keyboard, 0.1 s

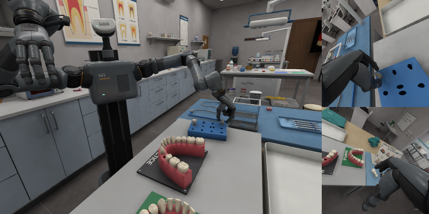R -300 45 413, 0 100 0, 49 0 -87, 96, tips 17 -13 122, 29 106 123, 6 107 125, -18 107 121. L 316 348 742, -20 98 8, -97 -20 9, 13, tips 17 -26 123, 25 -67 125, 6 -43 75, -13 -40 66. Base. Camera 410, -2 33 94, 100 5 0

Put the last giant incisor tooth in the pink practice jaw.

L> x1 thumb 0 -2 0 index 0 2 0
